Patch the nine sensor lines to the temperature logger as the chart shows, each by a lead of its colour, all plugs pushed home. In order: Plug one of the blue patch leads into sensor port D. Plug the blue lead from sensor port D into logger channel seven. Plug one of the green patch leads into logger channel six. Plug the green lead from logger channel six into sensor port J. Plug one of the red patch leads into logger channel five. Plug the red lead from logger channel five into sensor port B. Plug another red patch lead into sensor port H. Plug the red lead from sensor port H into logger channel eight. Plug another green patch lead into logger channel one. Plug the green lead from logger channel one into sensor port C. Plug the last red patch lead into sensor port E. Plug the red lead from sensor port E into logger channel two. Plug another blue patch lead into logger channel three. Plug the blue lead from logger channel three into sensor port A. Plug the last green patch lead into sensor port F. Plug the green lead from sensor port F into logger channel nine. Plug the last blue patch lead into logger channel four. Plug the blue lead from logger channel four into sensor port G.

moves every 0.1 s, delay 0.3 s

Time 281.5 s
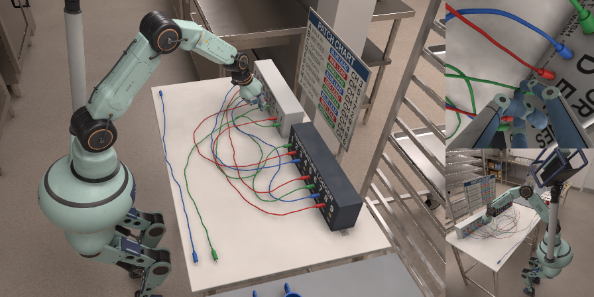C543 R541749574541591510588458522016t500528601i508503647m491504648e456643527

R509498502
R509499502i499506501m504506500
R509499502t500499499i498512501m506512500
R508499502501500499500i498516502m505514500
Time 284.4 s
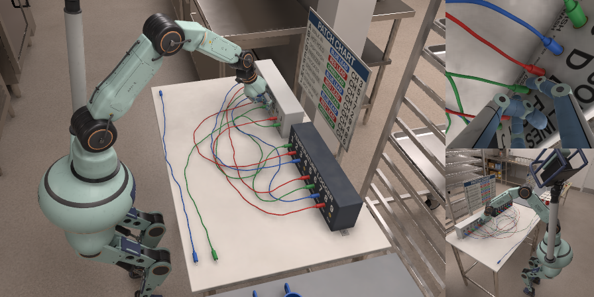C543 R545748576542590510588457522029t500528600i517510647m481507646e458645528

R499500499
R495501498
R491502496
R490503496
R492502497500500501500
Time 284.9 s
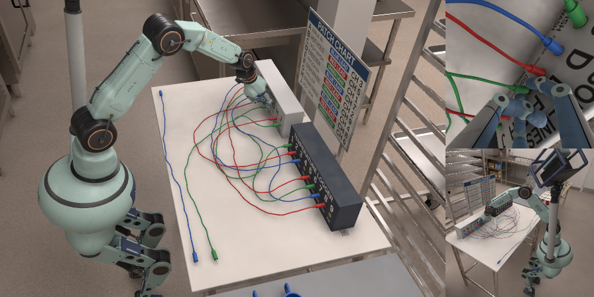C543 R545748576542590510588457522029t500528602i517510647m483509646e458645528

R496501498
hold
hold
hold
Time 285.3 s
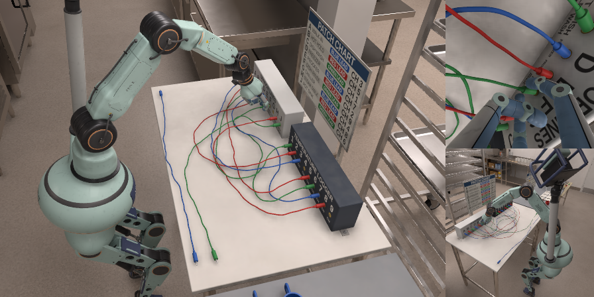C543 R541749574541591510588458522029t500529603i517510647m483510646e456643527

Ri492495501m508496501
hold
Ri491495500m508495500
Ri491495498m508495498
Ri487494495m512493496
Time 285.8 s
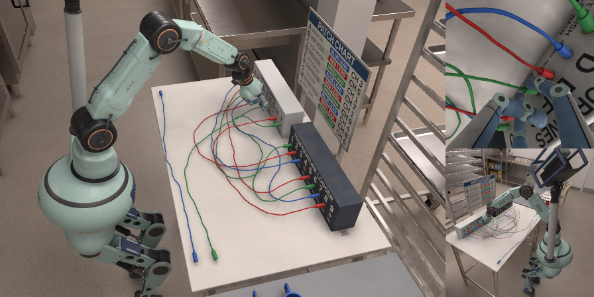C543 R541749574541591510588458522023t500529602i513507648m487507648e456643527

Ri487494494m514494494
R500501500m516495493
Rm516497491
Rm516499492
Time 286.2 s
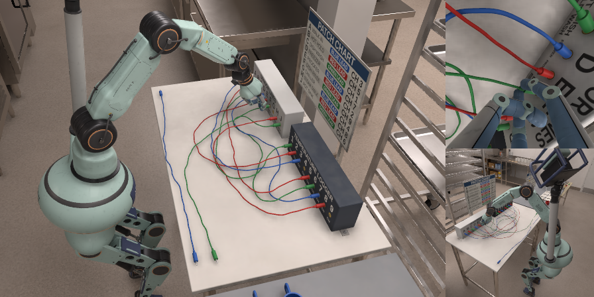C543 R541749574541591510588458522016t500529602i509503648m491503648e456643527

hold
hold
R500499501
R501499501
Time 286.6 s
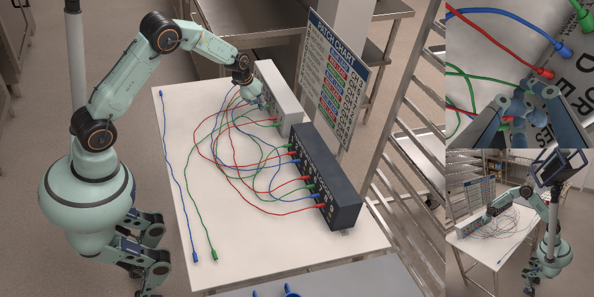C543 R541749574541591510588458522015t500529603i511502648m493503647e456643527

R504499501
R506499502
R507499502
R508499502
